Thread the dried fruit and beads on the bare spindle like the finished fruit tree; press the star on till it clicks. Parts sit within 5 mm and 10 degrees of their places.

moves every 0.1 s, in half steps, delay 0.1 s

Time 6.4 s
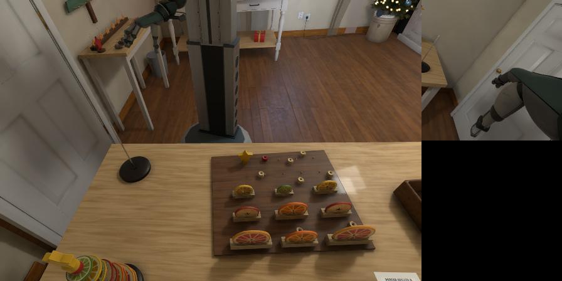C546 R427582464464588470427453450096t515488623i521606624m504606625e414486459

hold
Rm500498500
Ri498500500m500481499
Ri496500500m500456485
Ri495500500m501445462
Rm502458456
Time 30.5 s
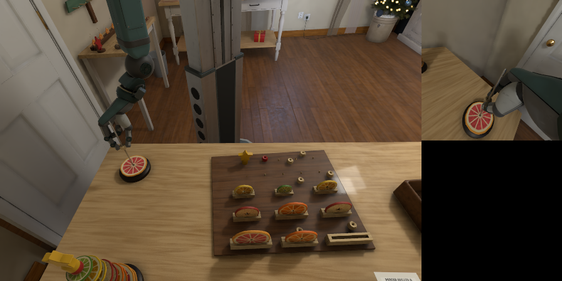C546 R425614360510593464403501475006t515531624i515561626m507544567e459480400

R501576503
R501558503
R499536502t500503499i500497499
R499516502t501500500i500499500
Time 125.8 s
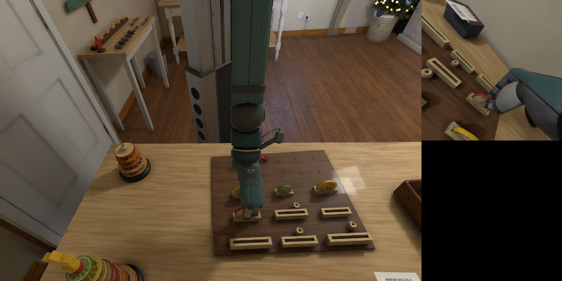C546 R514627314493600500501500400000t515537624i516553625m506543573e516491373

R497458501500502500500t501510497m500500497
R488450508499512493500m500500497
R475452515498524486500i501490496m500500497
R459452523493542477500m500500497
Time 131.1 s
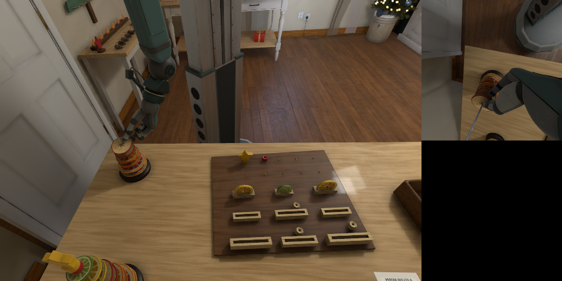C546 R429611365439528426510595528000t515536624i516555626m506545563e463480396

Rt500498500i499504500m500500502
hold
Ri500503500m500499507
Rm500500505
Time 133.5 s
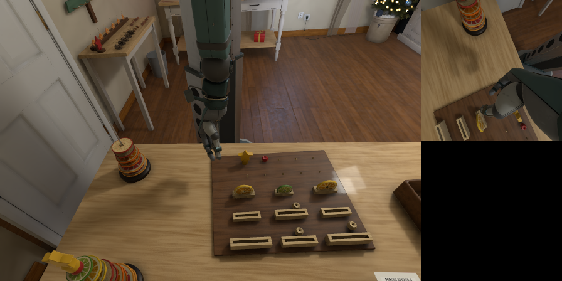C546 R497615346523564427457574552017t515525625i515570625m507544574e501472373

R606514437518444504500
R606516437518446504500
R604518436518446504500
R599522438518448504500
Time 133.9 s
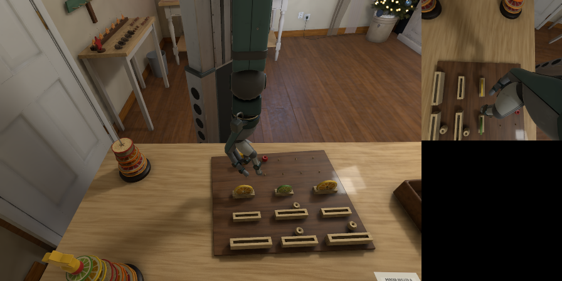C546 R521618334547574452436566539017t515525625i515570625m507544574e518475371

R594526440516454503500
R580530446513460501500
R554530463508472502500
R530526478504486500500
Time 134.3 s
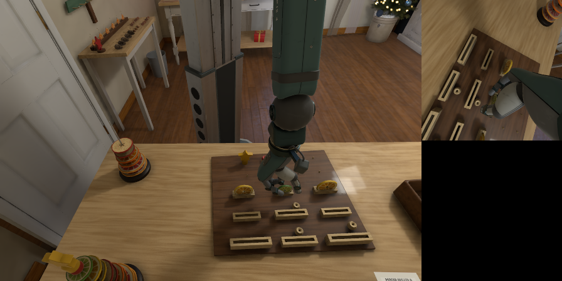C546 R542624322558579481423561521017t515525625i515570625m507544574e531488372

R511514490502494501500
hold
hold
hold
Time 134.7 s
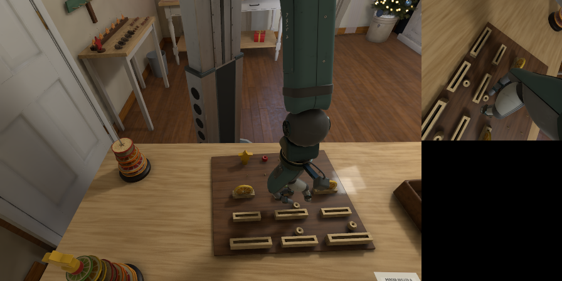C546 R546628319559580488422560517017t515525625i515570625m507544574e533496374

hold
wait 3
R500518500
R500534500
R509530500500498500500
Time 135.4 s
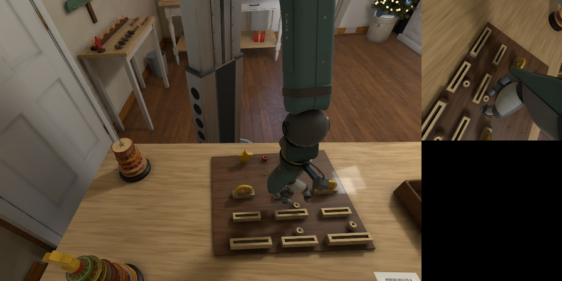C546 R546629319559580487422560517017t515525625i515570625m507544574e533498375

R520516496500496500500
R527508495500496500500
R527500495498496499500
R515478496
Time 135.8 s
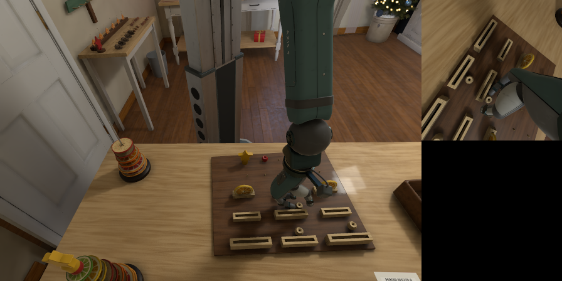C546 R549634319559580489422560516017t515525625i515570625m507544574e534505378

R503460499500498500500
R496456498498490499500
R496462500494480499500
R500470500487460500500
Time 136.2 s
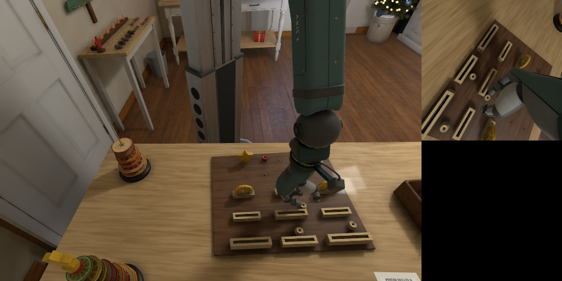C546 R551627318560580490421560511017t515525625i515570625m507544574e536496375

R504476502482442501500
R505482503479434503500
R505488503477430507500
R506492505475428511500
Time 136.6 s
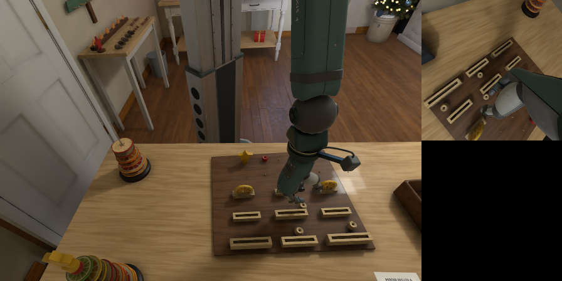C546 R552622319560580504424559473017t515525625i515570625m507544574e535487373

R509492504476428513500
R511496505475430515500
R513496506475432517500
R512498508476432520500
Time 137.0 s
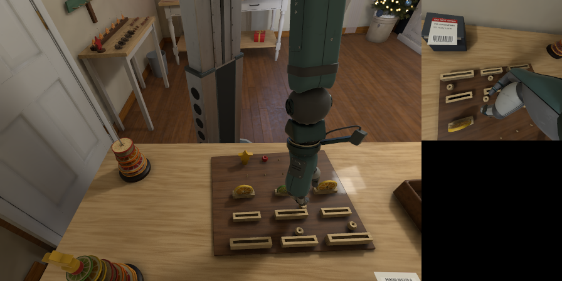C546 R553621320546587517446543428017t515525625i515570625m507544574e536484372

R511500509476432524500
R513502510475434526500
R515502511472434527500
R514504513473436530500
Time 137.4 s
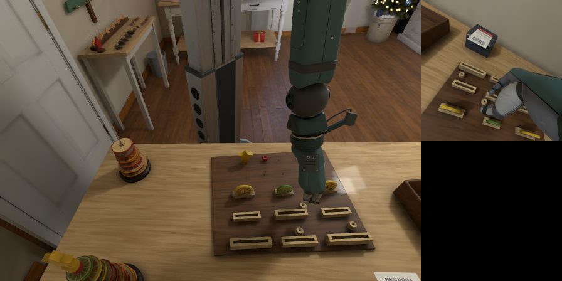C546 R554621322521596517485521403017t515525625i515570625m507544574e538482372

R512506512472438531500
R512510512472438533500
R513512515471440535500
R513512515470440537500
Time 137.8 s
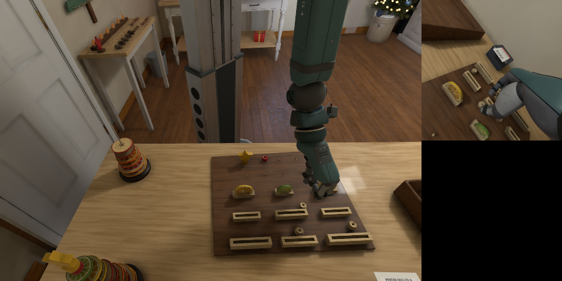C546 R555622324493600500530502405017t515525625i515570625m507544574e542484373

R511516514469442539500
R508522512469446539500
R505524509470452537500
R501526503478464529500
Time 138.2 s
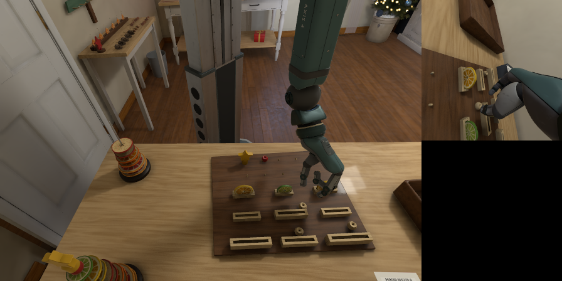C546 R557625326472591469568496427017t515525625i515570625m507544574e545490375

R496526498485480519500
R497516497491490509500
hold
hold
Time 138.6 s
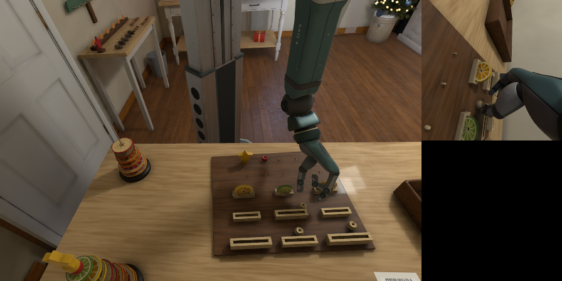C546 R556630325465581452581500441017t515525625i515570625m507544574e545498378

hold
R492516490500504500500
R482530481
R481534478500506500500
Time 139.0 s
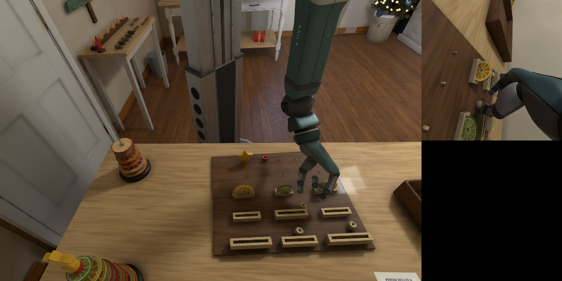C546 R555631324465581452580500440017t515525625i515570625m507544574e545499378

R486530483t500508500i500495500
R492518490
Ri500494500
Rt501507499i501494500
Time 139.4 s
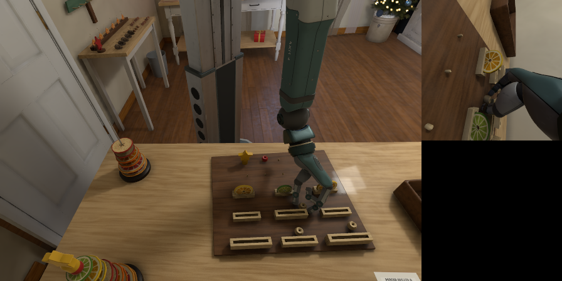C546 R552637320463581453579500438010t515530625i515566626m507544574e542507380

Rt501506499i501494500
Rt501503499i501497499
Rt501506498i501494498m500500498
Rm500500497
